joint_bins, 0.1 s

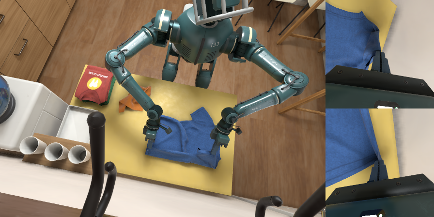R joints 98 33 -112 92 -124 54 -14, 627 -149 824, 65 3 -76, 76 -2 65, 2. L joints 115 39 -121 104 59 -52 -7, 600 168 894, 70 -4 -71, 71 4 70, 2. Torso joints 261. Base. Camera 750 -115 1796, -33 -1 -94, -20 98 6

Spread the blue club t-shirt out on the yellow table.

128 130 128 132 125 129 131 8 127 131 127 136 121 125 135 4 128 128 128 128
